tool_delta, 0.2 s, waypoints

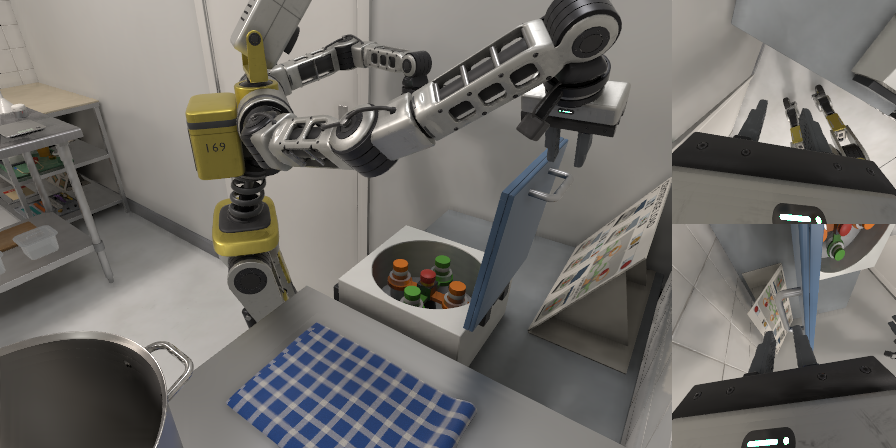R 324 240 589, 31 86 39, -78 0 62, 25. L 200 429 1171, 0 100 0, -41 0 -91, 46. Base. Camera 714, -1 51 86, 100 3 0

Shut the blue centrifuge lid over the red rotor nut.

R499500501501500500500 L500500501500500499500 B500500500
